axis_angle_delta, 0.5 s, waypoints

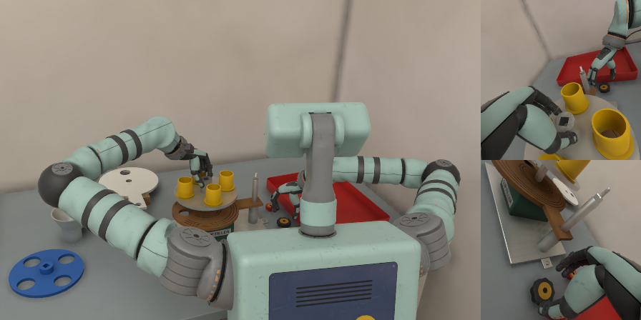R 531 -87 49, 0 1 -100, 77 64 1, 50, tips 13 8 104, 20 71 105, 5 71 105. L 531 146 167, -24 -29 -93, -77 64 0, 13, tips 12 -22 104, 12 -59 105, 5 -36 54. Base. Camera -592 305 812, 87 -19 -45, -19 -98 5

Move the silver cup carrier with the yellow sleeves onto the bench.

right position: 0.0 0.0 0.0; gripper: 5.1; thumb: 0.0 0.0 0.0; index: 0.0 0.0 0.0; middle: 0.0 0.0 0.0
left position: 0.0 0.0 4.5; gripper: 0.0; thumb: 0.6 -4.0 -2.1; index: 0.8 3.9 -2.1; middle: 0.0 0.0 -0.1
base: 0.0 0.0 0.0
